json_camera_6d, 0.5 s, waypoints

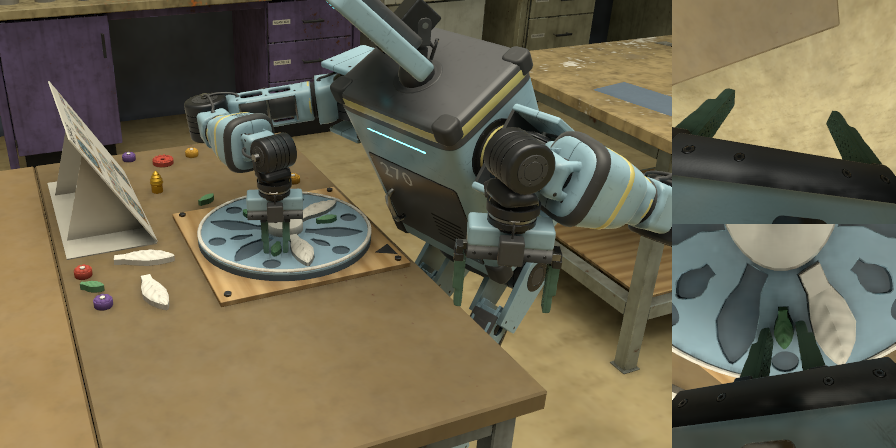R -125 46 1638, -1 89 46, 100 -3 8, 29. L 231 104 1100, -1 89 46, 99 7 -11, 110. Base. Camera 835, 1 -89 -46
{"right": {"position": [-0.125, 0.046, 1.638], "rotation": [-0.085, -0.458, 0.885, 0.996, -0.028, 0.081], "gripper": 0.029}, "left": {"position": [0.231, 0.104, 1.100], "rotation": [0.133, -0.450, 0.883, 0.991, 0.068, -0.115], "gripper": 0.110}, "base": [0.000, 0.000, 0.000]}

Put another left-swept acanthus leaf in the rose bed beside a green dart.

{"right": {"position": [-0.133, 0.024, 1.621], "rotation": [-0.102, -0.457, 0.884, 0.995, -0.035, 0.097], "gripper": 0.062}, "left": {"position": [0.231, 0.104, 1.100], "rotation": [0.133, -0.450, 0.883, 0.991, 0.068, -0.115], "gripper": 0.110}, "base": [0.000, 0.000, 0.000]}
